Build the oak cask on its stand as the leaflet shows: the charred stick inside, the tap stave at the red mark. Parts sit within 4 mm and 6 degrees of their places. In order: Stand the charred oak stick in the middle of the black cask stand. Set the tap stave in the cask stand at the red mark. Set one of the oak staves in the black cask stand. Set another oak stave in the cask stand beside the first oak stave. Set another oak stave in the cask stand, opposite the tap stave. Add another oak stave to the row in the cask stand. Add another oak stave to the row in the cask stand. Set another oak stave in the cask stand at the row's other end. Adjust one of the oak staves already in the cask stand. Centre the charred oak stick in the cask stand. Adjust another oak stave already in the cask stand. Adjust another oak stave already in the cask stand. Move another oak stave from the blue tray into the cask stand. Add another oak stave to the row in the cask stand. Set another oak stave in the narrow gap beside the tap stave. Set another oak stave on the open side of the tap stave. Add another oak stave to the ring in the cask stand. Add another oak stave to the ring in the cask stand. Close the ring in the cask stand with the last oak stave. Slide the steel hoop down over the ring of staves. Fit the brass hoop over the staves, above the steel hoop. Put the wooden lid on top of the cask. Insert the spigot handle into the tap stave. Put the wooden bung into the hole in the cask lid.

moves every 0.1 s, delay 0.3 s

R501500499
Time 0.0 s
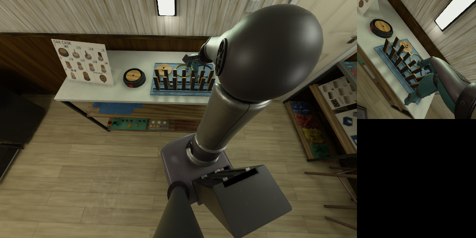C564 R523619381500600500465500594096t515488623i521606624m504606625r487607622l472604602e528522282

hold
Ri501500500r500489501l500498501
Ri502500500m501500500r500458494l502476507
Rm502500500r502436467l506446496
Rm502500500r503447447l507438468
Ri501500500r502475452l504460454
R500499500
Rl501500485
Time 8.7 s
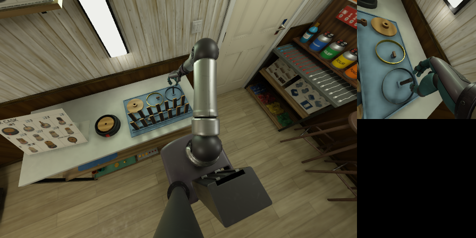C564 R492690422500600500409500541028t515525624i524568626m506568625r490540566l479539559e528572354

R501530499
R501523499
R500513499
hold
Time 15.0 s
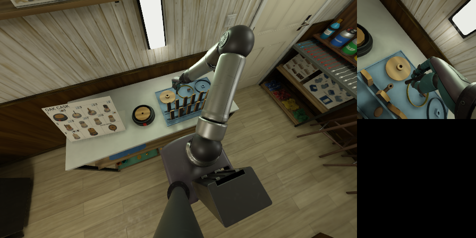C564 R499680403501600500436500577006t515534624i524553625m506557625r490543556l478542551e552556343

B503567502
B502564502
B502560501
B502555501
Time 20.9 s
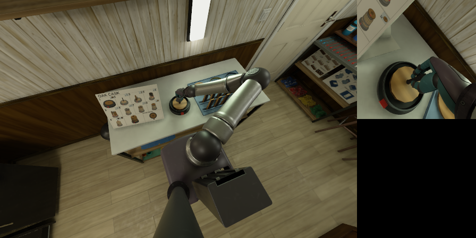C564 R505701392500600500438500578006t515534624i524553625m506557625r490543556l478542551e584592340

Rt501508497i499496498m500494497
Rt500503499i500499499m500498499
Rt500499500i500501500m500501500
Rt500497500i500504500m500504500
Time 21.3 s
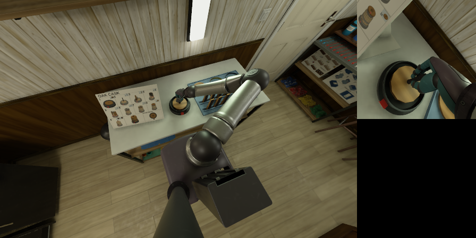C564 R505703392500600500437500578006t515534624i524553625m506557625r490543556l478542551e584594341

Rt500495500i500505500m500505500
Rt500492500i500514500m500509500r500498503l500498504
Rt500495500i500510500m500506500r500499503l500499503
Rt500499500r500498506l501498506
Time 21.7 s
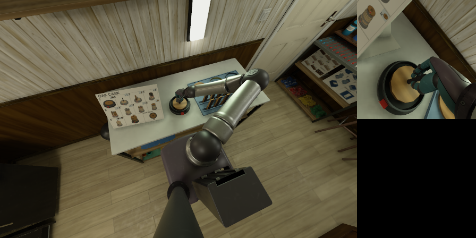C564 R505703393500600500437500578011t515532624i524555625m506559625r490543556l478542551e584594341

Rr500499503
Rr500500502l500500503
Rr500498503l500500502
hold
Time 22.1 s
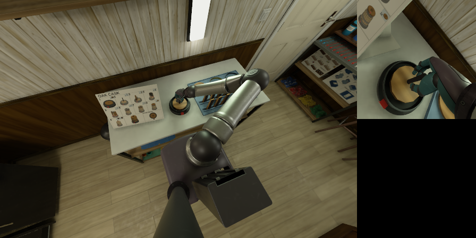C564 R505703393500600500438500578024t515527624i524566625m506566625r490542561l478540555e584594341

Rr500499503
Rr500500502l501500501
Rl501500501
R500495499e502497498
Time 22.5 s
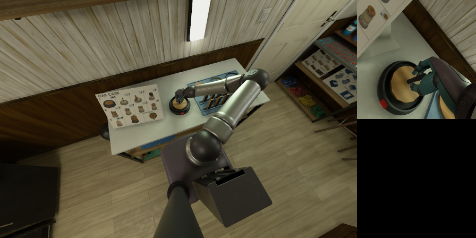C564 R505703393500600500438500578023t515528624i524566625m506566625r490539564l478539558e584594341

R500486499e500487497
R500473499e495471496
R499459499e488453494
R500449499500501500500e481439490
R502442499500504500500e476430484
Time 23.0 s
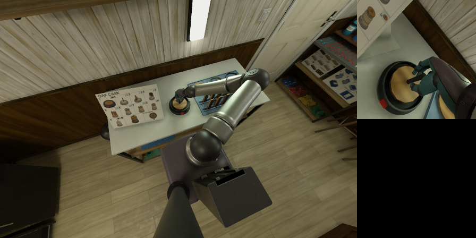C564 R505701392500600500438500578023t515528624i524566625m506566625r490540566l479539559e585593340

R508449500500511500500e487447480
R516466501500523500500e507480481
R524484503499533500500e521508486
R528493505500538500500e522519492
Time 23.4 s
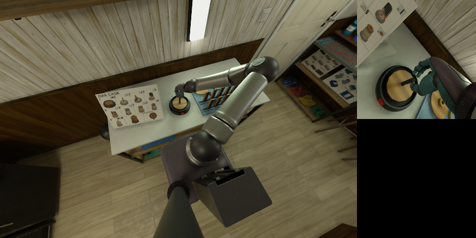C564 R506686393500600501439500579023t515528624i524566625m506566625r490540566l479539559e580575337

R529496505500540500500e515517497
R529497505501540500500e507512501
R529498504500540500500e501508504
R530498504500540499500e497506507
